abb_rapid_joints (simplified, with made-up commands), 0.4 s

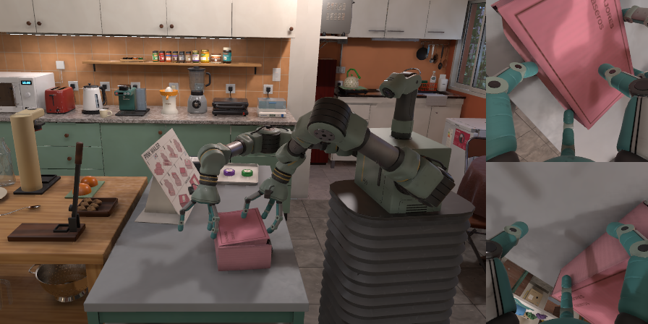R joints 92 11 -95 55 -105 82 18, 669 -23 68, 16 26 -95, -99 -1 -17, 118, tips 0 -67 147, 58 35 147, -58 32 147. L joints 124 6 -124 115 -111 65 89, 478 2 105, 38 0 -92, 92 0 38, 96, tips 0 57 147, 49 -24 146, -50 -26 146. Torso joints 351. Base. Camera 718 1173 693, -14 -94 -31, -99 14 2
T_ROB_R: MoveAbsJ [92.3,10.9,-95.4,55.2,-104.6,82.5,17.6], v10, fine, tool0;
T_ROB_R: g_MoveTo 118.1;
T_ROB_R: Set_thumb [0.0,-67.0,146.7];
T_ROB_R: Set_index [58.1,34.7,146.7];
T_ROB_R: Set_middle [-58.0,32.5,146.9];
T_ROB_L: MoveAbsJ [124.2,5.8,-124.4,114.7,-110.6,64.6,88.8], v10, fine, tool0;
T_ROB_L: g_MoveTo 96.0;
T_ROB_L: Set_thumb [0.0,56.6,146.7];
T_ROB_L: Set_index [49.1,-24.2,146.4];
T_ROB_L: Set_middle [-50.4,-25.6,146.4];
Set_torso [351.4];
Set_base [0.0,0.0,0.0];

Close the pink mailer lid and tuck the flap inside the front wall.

T_ROB_R: MoveAbsJ [92.3,11.5,-95.4,57.0,-105.1,81.8,19.1], v20, fine, tool0;
T_ROB_R: g_MoveTo 122.3;
T_ROB_R: Set_thumb [0.0,-66.8,146.6];
T_ROB_R: Set_index [57.6,36.9,146.3];
T_ROB_R: Set_middle [-58.8,40.4,145.5];
T_ROB_L: MoveAbsJ [121.4,7.4,-122.1,106.7,-95.8,67.7,72.1], v80, fine, tool0;
T_ROB_L: g_MoveTo 89.5;
T_ROB_L: Set_thumb [0.0,56.2,147.2];
T_ROB_L: Set_index [46.5,-25.0,146.9];
T_ROB_L: Set_middle [-44.9,-20.0,146.9];
